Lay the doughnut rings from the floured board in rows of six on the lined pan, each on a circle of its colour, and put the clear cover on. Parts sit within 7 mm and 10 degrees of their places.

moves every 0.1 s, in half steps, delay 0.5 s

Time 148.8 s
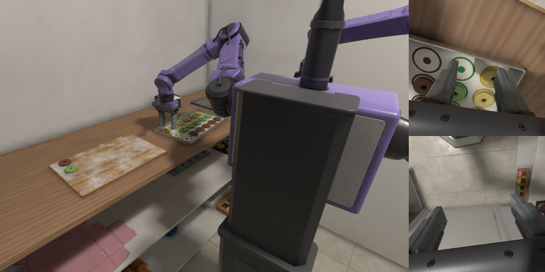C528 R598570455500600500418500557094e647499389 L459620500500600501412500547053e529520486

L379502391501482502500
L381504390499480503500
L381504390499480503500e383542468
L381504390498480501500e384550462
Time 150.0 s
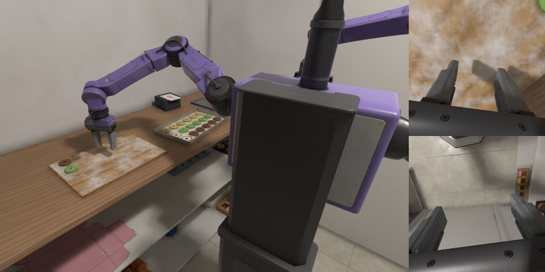C528 R598570455500600500418500557094e647499389 L404621451501600500402501519053e476533479

L469502475
hold
hold
hold
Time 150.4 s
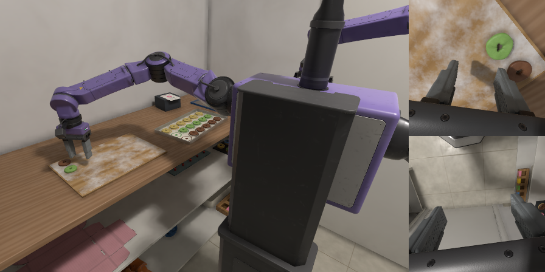C528 R598570455500600500418500557094e647500389 L387621435501600500400501509053e461546468

hold
L500522500
L501540502
L503552501502500499500
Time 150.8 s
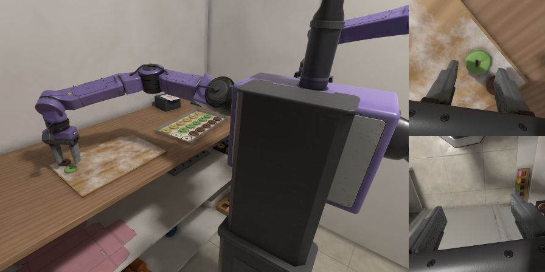C528 R598570455500600500418500557094e647500389 L381622430500600500400500504053e457554463

L501546502
L500534500
L500520500
hold
hold
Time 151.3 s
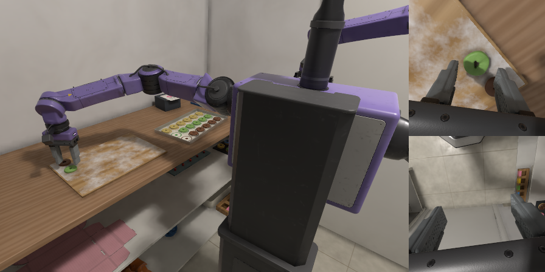C528 R598570455500600500418500557094e647499389 L380624430500600500400500504053e457554462

hold
L500500500500500500482
L500500500
hold
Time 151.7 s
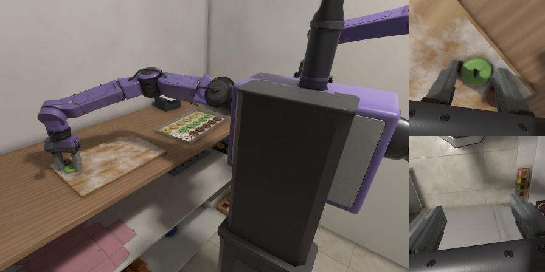C528 R598570455500600500418500557094e647499389 L380630430500600500400500504053e456556461

hold
L500498500
L504482503
L511464508
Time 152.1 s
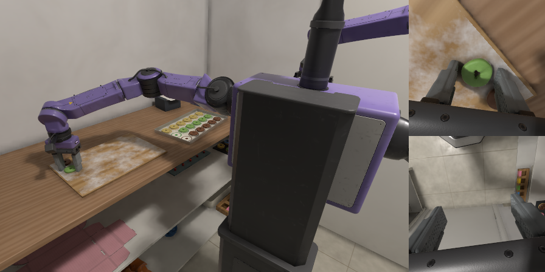C528 R598570455500600500418500557094e647499389 L380631430500600500400500504053e456556461

L529446526500506500500
L551440543500512500500e542428552
L579448567500518500500e564410568
L602462585500520500500e585406578
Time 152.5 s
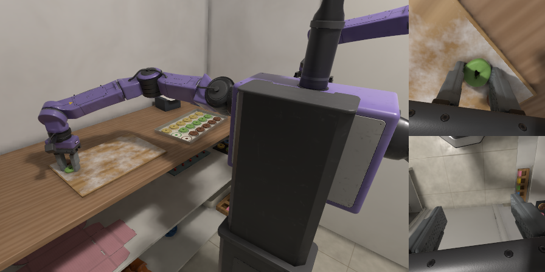C528 R598570455500600500418500557094e647499389 L380631430500600500400500504038e456557461

L617478597499522498500
L624488603499522498500
L627494604499522498500
L627498604499520498500
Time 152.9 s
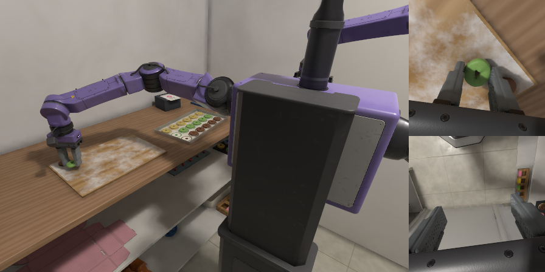C528 R598569455500600500418500557094e647499389 L383625432500600501400500506037e459551465

L627500604499520498500
L625500605499520498500e622458541
L624502603499522498500
L624502603499522498500
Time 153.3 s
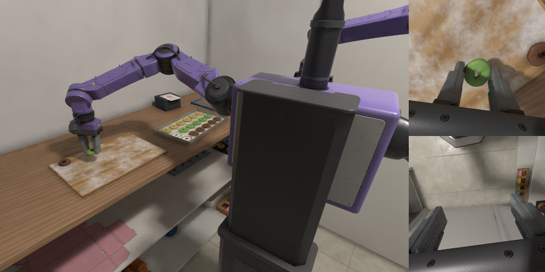C528 R598570455500600500418500557094e647499389 L399620446499600501401499517037e472537477

L624504603499522498500
L624504603499520498500e621478512
L624506603499520498500e620484506
L624506603499520498500e614490500
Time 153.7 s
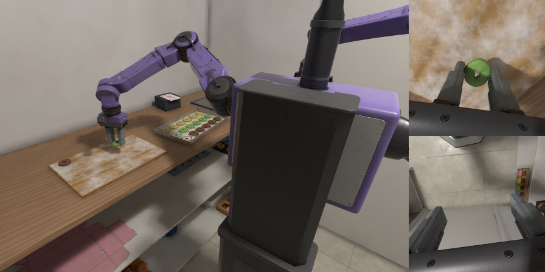C528 R598570455500600500418500557094e647499389 L418620462499600501404499527037e490527484

L623508604500520500500e613490492
L621508600500520500500e604494488
L612508591502520499500e591496485
L597506581501520497500e573500485
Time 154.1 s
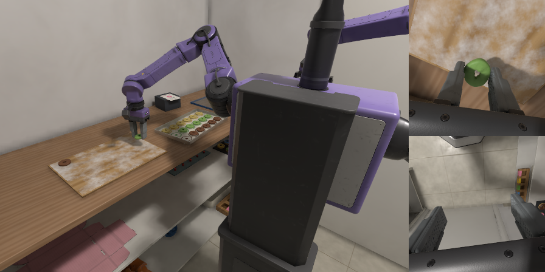C528 R598570455500600500418500557094e647500389 L437620477499600500407499538037e509523488

L575506563501518497500e552500487
L552504545
L531502525500508500500
hold
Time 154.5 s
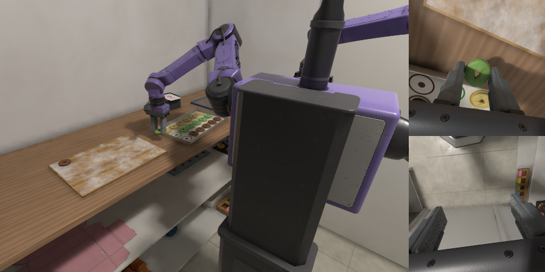C528 R598570455500600500418500557094e647499389 L455621493499600500412500547037e526521487

L506500504
hold
hold
hold
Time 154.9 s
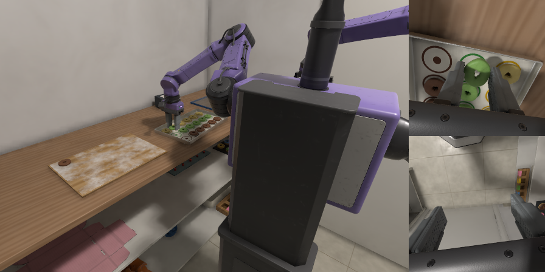C528 R598570455500600500418500557094e647500389 L469622504500600500417500555037e536521485

L500522500
L500542500
L499554498
L498550501
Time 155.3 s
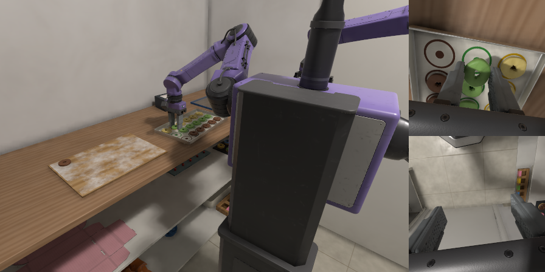C528 R598570455500600500418500557094e647500389 L470622505500600500418500557037e538521485

L498536501
L500522500500500500517
Le500510504
hold
hold
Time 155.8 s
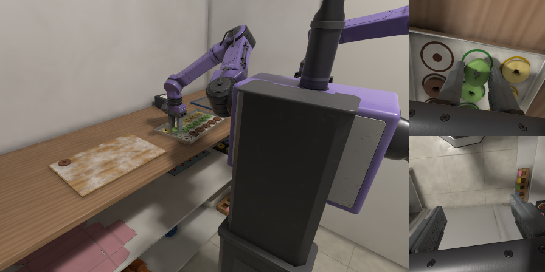C528 R598570455500600500418500557094e647500389 L471627505500600500418500557037e536523486

L499498498
L496482497
L492464493
L473448482
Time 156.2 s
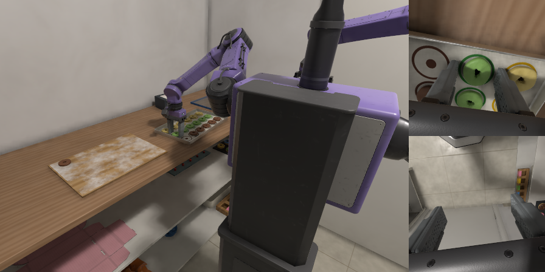C528 R598570455500600500418500557094e647500389 L470632505500600500418500557054e535525488

L451440466e480474492
L422448448e455482500
L399460435e432490508
L386476426e412498511
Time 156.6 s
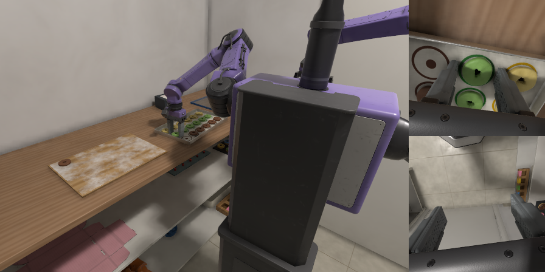C528 R598570455500600500418500557094e647500389 L470632505500600500418500557054e535526488

L379484421e400506511
L377490417e395512509
L377494417e390518504
L377496417e387522499
